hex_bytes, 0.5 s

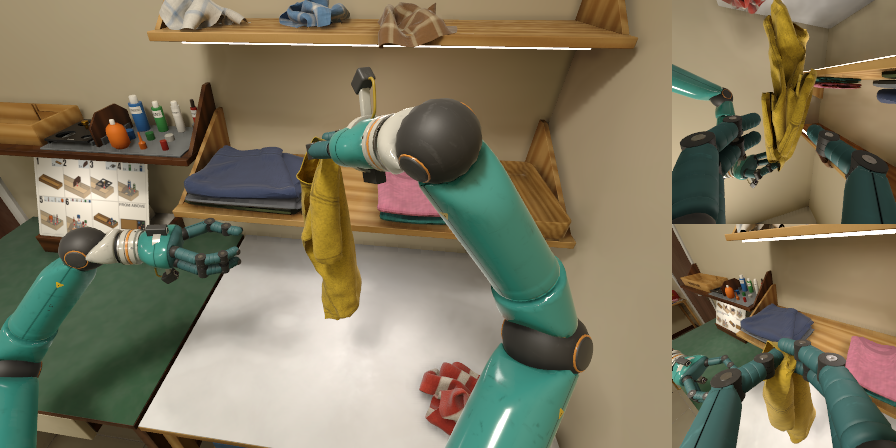R -11 212 476, -42 38 82, 89 1 45, 0, tips 0 -7 145, 12 2 147, -12 9 145. L -189 392 466, 98 9 16, -15 -2 99, 51, tips 0 35 146, 12 -33 146, -12 -33 147. Base. Camera 1601, -1 60 80, 100 1 0

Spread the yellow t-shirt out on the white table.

800800800800800800FFF8008008008008008008008008007A68288A382D806884ACB8007BF8008008467FF80083E800800800800
